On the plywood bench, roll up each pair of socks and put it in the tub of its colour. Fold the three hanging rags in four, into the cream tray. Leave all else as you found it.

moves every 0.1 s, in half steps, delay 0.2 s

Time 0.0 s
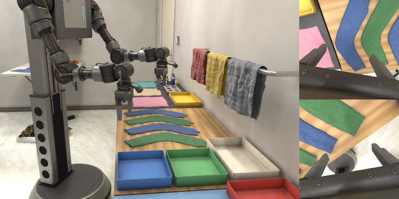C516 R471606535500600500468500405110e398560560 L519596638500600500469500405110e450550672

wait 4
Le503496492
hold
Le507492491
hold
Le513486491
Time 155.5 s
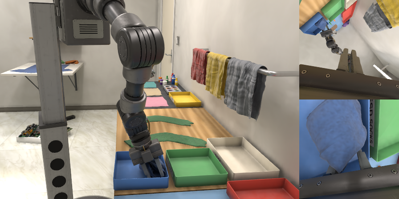C516 R507634449535594496593466514036e495515414 L504562573535518408561421508007e468500673

R489464485500500500503
R483450490
R476436496
R472424499
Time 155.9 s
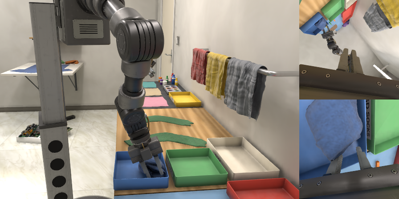C516 R506628445535594496593466514036e494509410 L504562573535518408561421508007e468500673

R470420501
R474434501
R482452502
R492474501
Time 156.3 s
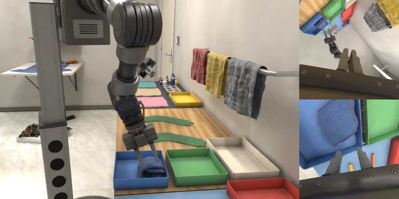C516 R501614445535594495593466514039e492499406 L504562573535518408561421508007e468500673

hold
hold
hold
hold
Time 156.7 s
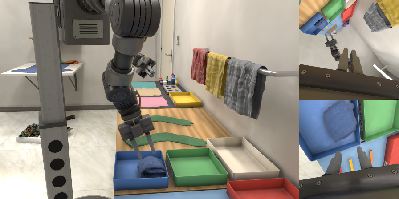C516 R499609445535594496593466514039e492496405 L504562573535518408561421508007e468500673

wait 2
L500500498
L503500492498498504500
L508502483495494510500
L513504471492490515500e499526490
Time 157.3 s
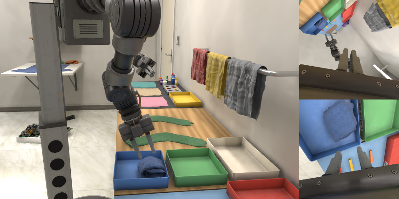C516 R499609445535593496593466514039e492497405 L504562573535518408561421508007e468500673

L516504457490484521500e497538486
L521504448485480529500e498548480
L524504438480476536500e497558474
L528500434478472542500e493566469
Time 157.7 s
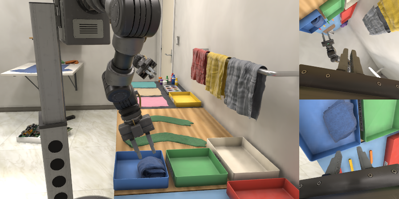C516 R499609445535593496593466514039e492497405 L507562566540517410568429517007e468506670

L533498433475468548500e487574465
L535496433471462551500e484582458
L538494437464458557500e479588452
L539494446462454561500e469592447
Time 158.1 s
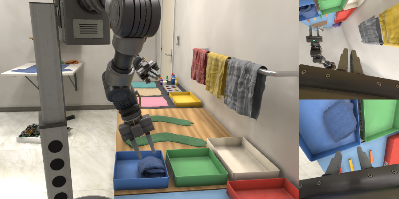C516 R499609445535593496593466514039e492497405 L512563555550517415579450536007e467516666

L542494458457450566500e461592442
L543498472453444570500e454594435
L541504490451438572500e448592431
L537512510449434573500e439590428
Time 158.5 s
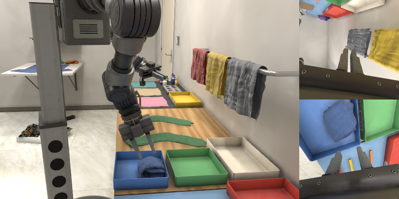C516 R499609445535593496593466514039e492496405 L519562545566521428575495566007e462533656

L529522529448432575500e433584427
L519536548448428575500e425580426
L506550567450424576500e421572424
L488562579450420576500e415564423
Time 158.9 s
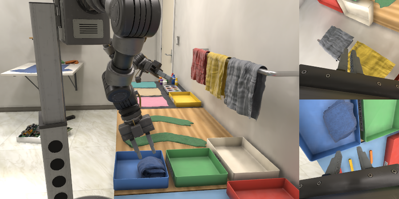C516 R499609445535593496593466514039e492497405 L527564546578539452523553582007e447553639

L471574592455416574500e413556423
L451584596461416571500e415546427
L432592598465416571500e416538430
L415592594471418568500
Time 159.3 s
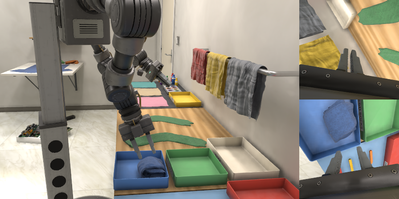C516 R499609445535593496593466514039e492497405 L524577561571566476453570555007e430565625

L403588591478422562500
L390584582482428561500e427516447
L387574571487434555500e431510447
L388564561491440549500e438506452
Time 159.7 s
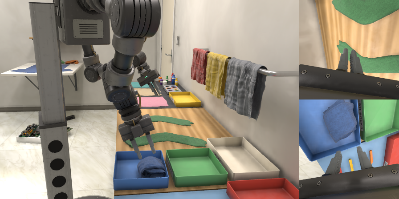C516 R499609445535593496593466514039e492497405 L507595579544590493410544505007e414570613

L393554552496448544500e447502465
L406542541498456538500e457500472
L421532532501464532500e466500477
L440522522502474524500e478498482
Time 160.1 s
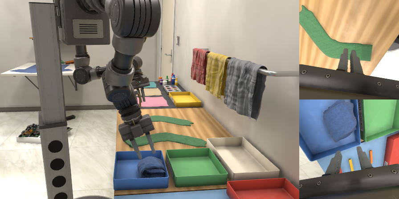C516 R499609445535593496593466514039e492497405 L488605590518598498406517471007e405570606

L460514514501484514500e485500489
L481506506
L494502503500498502500
L500500502
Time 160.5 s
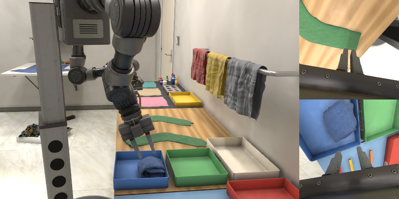C516 R499609445535593496593466514039e492497405 L475611595501600500412500453007e399570602

hold
hold
R502492518504502502500
R506484539508508505504 L500498500500500500504
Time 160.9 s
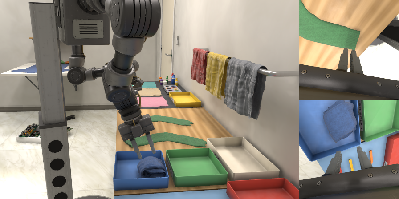C516 R499609445535593496593466514039e492497405 L475611595500600500412500453007e399570602

R514474566511514507500
R518468584515518508508 L500500500500500500506
R521466596517520510500
R524470601519522510503 L500500500500500500503
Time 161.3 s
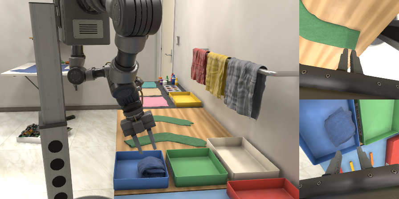C516 R501606454532595499595468506047e494495406 L475611595500600500412500453014e399570602

R526476601517522510500
R528484601515522511500 L500500500500500500503
R530494601511518511500
R537500600505514511500e595568596
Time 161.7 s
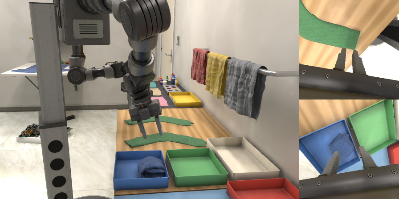C516 R505601473527596506596474489050e501501411 L475611595500600500412500453020e399570602

R539502598501512508500e605560615 L502500502
R541502594499512508500 L502500502500500500505
R541504594499512508500
R541506592499510510500 L498500500500500500503
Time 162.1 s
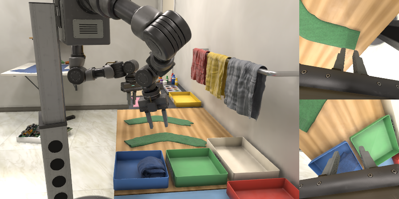C516 R512600492521597508596481479050e519512431 L475611595500600500412500453024e399570602

R541506594499510510500e566512611
R541506592501512508500e558498606
R541506592501512508500
R543506595501512508500e539496594 L500500500500502500505
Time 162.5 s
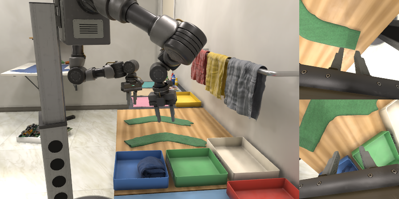C516 R520601509516598507595486473050e532515452 L475611595500600500412500453027e399570602

R543506597501510508500e533496594
R541506594501510506500 L500500500500500500503
R541506596501510508500
R539506596501512508500
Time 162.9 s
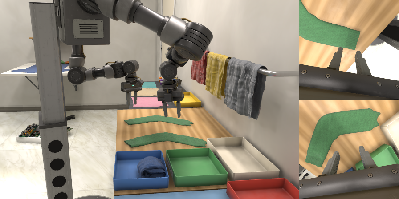C516 R529602527511599506593491465050e538514470 L475611595500600500412500453036e399570602

R537506598501510508500
R533506596501510506500 L500500500500500500505
R533508596500506504500
R531510597498504504500 L500500500500500500503
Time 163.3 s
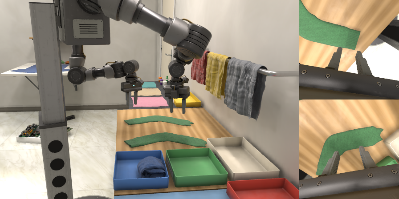C516 R536604546506600506591497459050e540516487 L475611595500600500412500453040e399570602

R529512597496504504500
R529512599496504504500
R529514599496504504500
R527514597 L500498500500500500505
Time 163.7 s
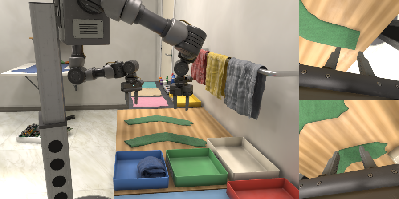C516 R542606562504600504590499456050e539516502 L475611595500600500412500453043e399570602

R523516593498504502500
R522516586496504502500e441480633
R519512574
R515510556498502502500
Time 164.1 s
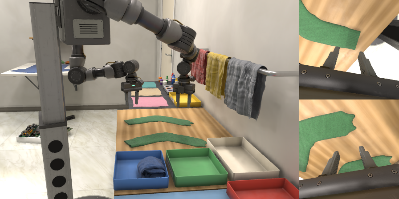C516 R547609582501600502589500454050e530514532 L475611595500600500412500453048e399570602

R510506537
R506502519
hold
hold
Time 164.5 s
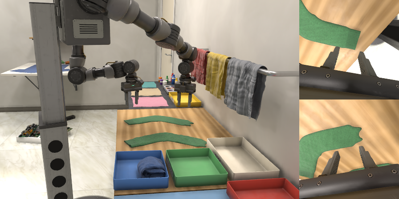C516 R549611592499600500588501453050e518513549 L475611595500600500412500453048e399570602

R504502498
Re502498496
Re504498496
Re507498495
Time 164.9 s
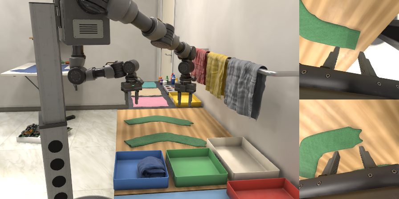C516 R550611593499600501588501453050e515513553 L475611595500600500412500453048e399570602

Re500500498
Re500500498
Re500500500
Re500500500
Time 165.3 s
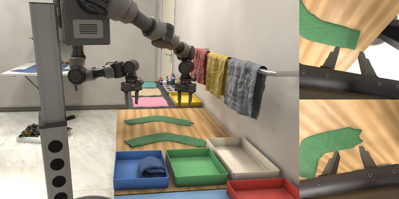C516 R550611593499600500588501453050e515513552 L475611595500600500412500453048e399570602

Re500500500
hold
R500506500e500506500 L500506500e500506500
R500520498e500520500 L500520500e500520500
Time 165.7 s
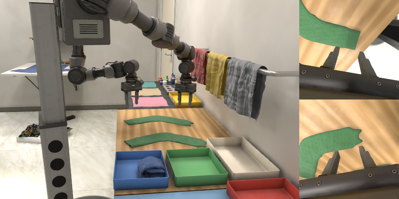C516 R550611593499600500588501453050e515513552 L475611595500600500412500453048e399570602

R500538500e498538502 L500536500e500536500
R500552500e489552509 L500552500e500546502
R500560502e483558512 L500558500e498550504
R500556502e487556509 L500556500e498548502
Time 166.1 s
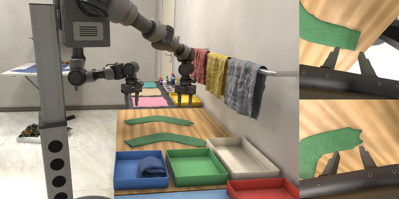C516 R550616593499600500588501453050e515519553 L475615595500600500412500453048e399576602

R500550500e494552503 L500550500e500548500
R502546498e500548500 L500548500e500548500
R500548498e500548500 L500548500e500548500
R500546500e502546498 L500546500e500548500
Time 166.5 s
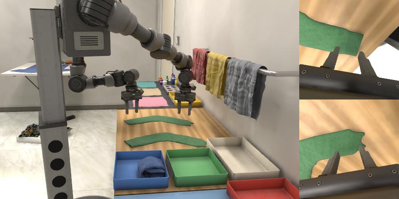C516 R550626593499600500588501453050e513529554 L475626595500600500412500453048e399585603

R500540502e511542495 L500540500e500548498
R500526502e521530488 L500526500e502540496
hold
R500502498 L500502498
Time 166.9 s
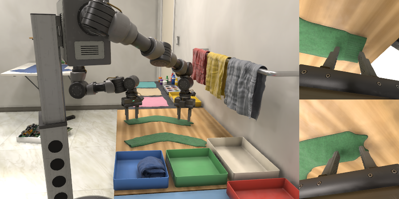C516 R550635593499600500588501453050e515537553 L475634595500600500412500453048e399594602

hold
hold
hold
hold
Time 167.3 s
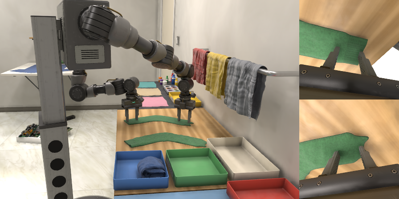C516 R550635593499600500588501453050e515537552 L475635595500600500412500453048e399595602

R500502500 L500502500
R500504500 L500504500
R500506500 L500506500
R498506500 L500506500
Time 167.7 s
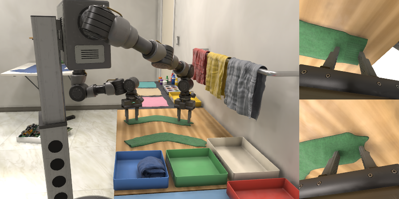C516 R550635593499600500588501453050e515537552 L475635595500600500412500453048e399595602

R500506500 L500506500
R500506500500500500494 L500506500500500500495
R498504500 L502506500
R496502504500500500490 L504506502500500500490
